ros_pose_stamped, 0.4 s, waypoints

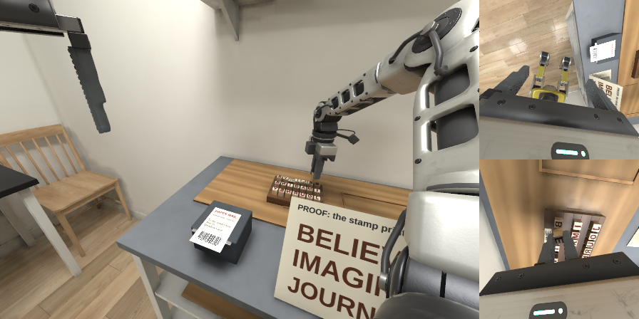R 352 -582 96, -1 0 -100, -75 66 1, 17. L 341 5 356, 0 0 -100, 0 -100 0, 110. Base. Camera 112 -57 396, 71 -56 -43, -62 -78 0
right_pose: {position: {x: 0.3523, y: -0.5824, z: 0.0958}, orientation: {x: 0.413, y: -0.911, z: -0.002, w: 0.002}}
right_gripper: {position: 0.0169}
left_pose: {position: {x: 0.3414, y: 0.0054, z: 0.3563}, orientation: {x: -1.000, y: 0.000, z: -0.001, w: 0.000}}
left_gripper: {position: 0.1100}
base: {forward: 0.0000, left: 0.0000, turn_left: 0.000}

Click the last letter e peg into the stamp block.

right_pose: {position: {x: 0.4175, y: -0.5495, z: 0.0943}, orientation: {x: 0.258, y: -0.966, z: 0.000, w: -0.002}}
right_gripper: {position: 0.0089}
left_pose: {position: {x: 0.3413, y: 0.0052, z: 0.3563}, orientation: {x: -1.000, y: 0.000, z: 0.000, w: 0.000}}
